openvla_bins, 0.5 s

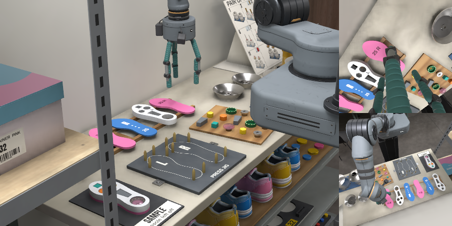R 34 -106 1794, 3 92 40, 69 -31 65, 87. Camera 740, -2 -91 -41

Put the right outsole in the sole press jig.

124 163 144 128 128 128 173
